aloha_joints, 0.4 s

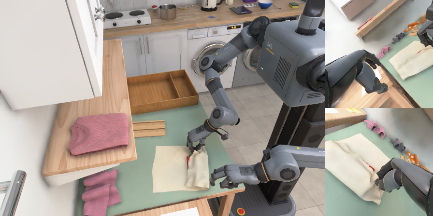R joints 43 26 -87 105 7 -87 104, 449 47 847, 0 0 -100, 99 -12 0, 0, tips 17 48 120, 24 58 125, 6 51 122, -14 43 57. L joints -40 41 -5 136 17 -26 16, 421 294 942, 40 -10 -91, -89 21 -41, 60, tips 17 -8 123, 27 -84 125, 6 -84 125, -13 -41 67. Torso joints 736. Base. Camera 681 720 1699, -9 -76 -64, -99 16 -5
[-0.693, 0.724, -0.083, 2.379, 0.303, -0.457, 0.283, 0.62, 0.017, -0.008, 0.123, 0.027, -0.084, 0.125, 0.006, -0.084, 0.125, -0.013, -0.041, 0.067, 0.758, 0.454, -1.516, 1.834, 0.120, -1.517, 1.813, 0.00, 0.017, 0.048, 0.120, 0.024, 0.058, 0.125, 0.006, 0.051, 0.122, -0.014, 0.043, 0.057, 0.736, 0.000, 0.000, 0.000]

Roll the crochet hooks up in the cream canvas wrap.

[-0.694, 0.724, -0.083, 2.379, 0.303, -0.457, 0.283, 0.62, 0.017, -0.008, 0.123, 0.027, -0.084, 0.125, 0.006, -0.085, 0.125, -0.013, -0.041, 0.067, 0.767, 0.474, -1.506, 1.888, 0.131, -1.537, 1.779, 0.00, 0.020, 0.063, 0.113, 0.023, 0.044, 0.120, 0.006, 0.046, 0.119, -0.013, 0.043, 0.057, 0.736, 0.000, 0.000, 0.000]
